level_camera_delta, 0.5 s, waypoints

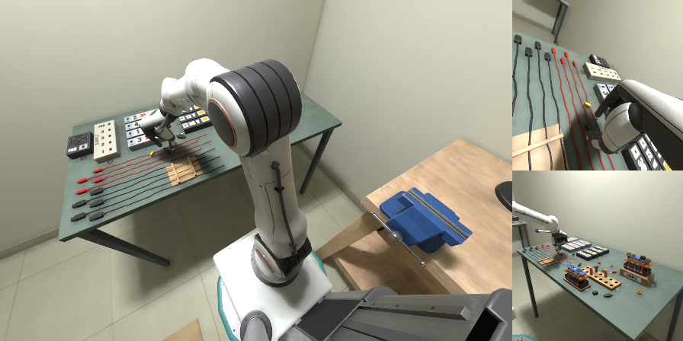R -393 530 530, -7 100 5, -96 -8 27, 22, tips 21 36 176, 21 97 178, 9 62 106, -14 57 94, -30 56 85. Base. Camera 589, 0 80 60, 100 0 0

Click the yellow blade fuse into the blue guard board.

R428516486499486503499t500500500i500500500m500500499r500500500l500499500 B500500500
